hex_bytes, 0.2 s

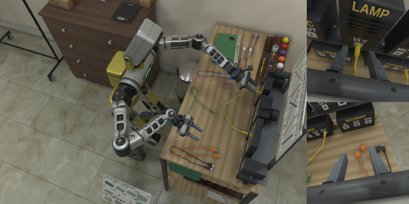R 149 1287 594, 76 57 -32, -39 0 -92, 45. L 504 1291 884, 76 57 -31, -38 0 -92, 42. Base. Camera 2292, -6 84 53, 100 7 0

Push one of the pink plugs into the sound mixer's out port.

80080080080080080096A7B97E266A8318027E4665800800800
